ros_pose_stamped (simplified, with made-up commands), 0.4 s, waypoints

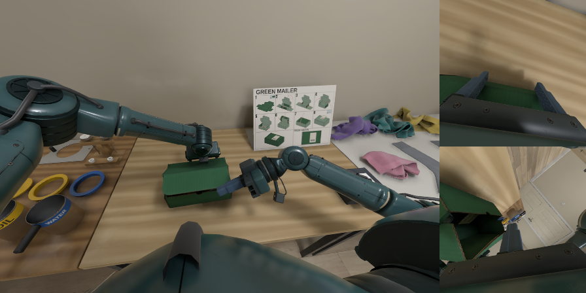R 324 -58 162, -5 90 -42, -89 15 42, 0. L 538 -21 76, 47 -1 -88, -1 -100 0, 99. Base. Head -10 43. Camera 111 -14 534, 72 -13 -68, -18 -98 0
right_pose: {position: {x: 0.3242, y: -0.0585, z: 0.1618}, orientation: {x: -0.453, y: 0.712, z: 0.467, w: 0.265}}
right_gripper: {position: 0.0000}
left_pose: {position: {x: 0.5375, y: -0.0206, z: 0.0765}, orientation: {x: 0.971, y: -0.005, z: 0.240, w: 0.002}}
left_gripper: {position: 0.0994}
base: {forward: 0.0000, left: 0.0000, turn_left: 0.000}
head: {pan: -0.176, tilt: 0.750}

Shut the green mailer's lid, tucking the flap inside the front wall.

right_pose: {position: {x: 0.3446, y: -0.0600, z: 0.1249}, orientation: {x: -0.471, y: 0.701, z: 0.456, w: 0.281}}
right_gripper: {position: 0.0004}
left_pose: {position: {x: 0.5383, y: -0.0210, z: 0.0764}, orientation: {x: 0.971, y: -0.001, z: 0.240, w: 0.002}}
head: {pan: -0.173, tilt: 0.749}
